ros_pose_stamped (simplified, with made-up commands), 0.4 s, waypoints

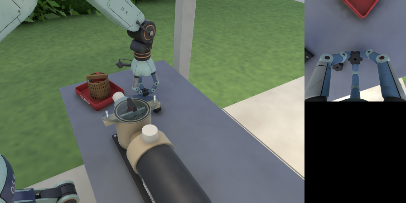R 533 176 715, -1 0 -100, 90 44 0, 27, tips 0 -20 145, 18 10 146, -19 11 146. Base. Camera 242 -492 1248, 34 70 -63, 89 -45 -2
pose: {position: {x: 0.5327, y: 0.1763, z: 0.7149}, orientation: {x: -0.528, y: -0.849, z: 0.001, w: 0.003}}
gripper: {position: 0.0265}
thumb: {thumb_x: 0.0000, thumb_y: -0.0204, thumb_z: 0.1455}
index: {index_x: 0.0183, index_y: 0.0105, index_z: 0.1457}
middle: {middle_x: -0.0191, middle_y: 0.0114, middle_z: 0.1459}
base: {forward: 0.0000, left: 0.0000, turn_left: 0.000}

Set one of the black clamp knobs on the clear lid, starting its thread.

pose: {position: {x: 0.5290, y: 0.1634, z: 0.7592}, orientation: {x: -0.349, y: -0.937, z: 0.001, w: 0.003}}
gripper: {position: 0.0117}
thumb: {thumb_x: 0.0000, thumb_y: -0.0019, thumb_z: 0.1358}
index: {index_x: -0.0058, index_y: -0.0035, index_z: 0.1307}
middle: {middle_x: 0.0049, middle_y: -0.0036, middle_z: 0.1309}
base: {forward: 0.0000, left: -0.0001, turn_left: 0.000}
